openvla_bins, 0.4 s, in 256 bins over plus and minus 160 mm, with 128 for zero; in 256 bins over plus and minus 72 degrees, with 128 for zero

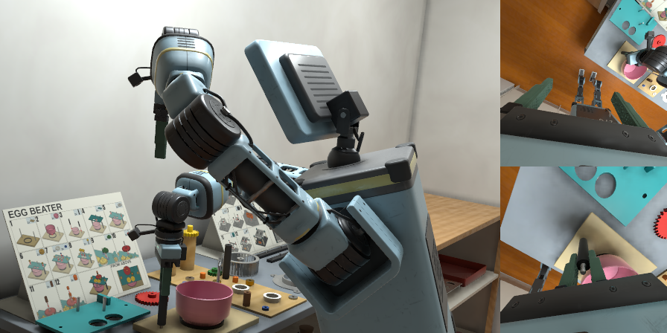R -212 302 1774, -10 98 16, -26 -18 95, 20. L -158 -35 1449, -9 98 16, 26 -13 96, 110. Base. Camera 1544, 9 -98 -16

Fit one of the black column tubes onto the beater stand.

127 136 129 128 128 128 0 128 128 128 128 128 128 255 128 128 128
